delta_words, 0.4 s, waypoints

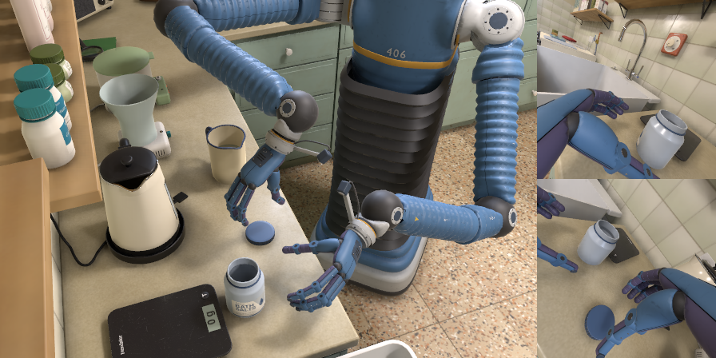R -29 819 802, -3 100 -2, -81 -3 -59, 89, tips 15 -10 141, 23 93 142, 6 94 142, -10 94 137. L 29 830 634, -93 35 -11, -8 10 99, 116, tips 15 25 140, 23 -108 142, 6 -108 142, -11 -108 137. Camera 1724, -1 67 74, 100 2 0

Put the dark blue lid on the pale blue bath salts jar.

R left 7 down 49 close 1t500500499i500500500m500499500r500499500 L left 74 down 24 near 6t500501499i500499500m500500500r500500500
